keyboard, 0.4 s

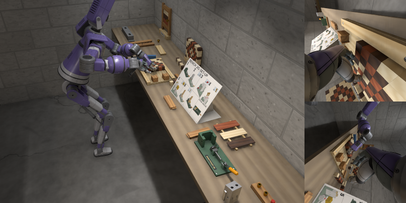R -26 941 1660, 74 62 26, -34 0 94, 44, tips 15 17 125, 24 76 125, 6 76 125, -10 40 66. L 19 1086 1983, 71 58 41, -30 -27 91, 45, tips 15 -17 124, 24 -78 125, 6 -76 126, -10 -40 66. Base. Camera 1966, 0 59 81, 100 0 0

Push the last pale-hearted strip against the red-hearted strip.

R> d23 f4 w17 z6 thumb 0 -3 0 index 0 4 0 middle 0 3 0 L> r31 s1 x2 index 0 1 0
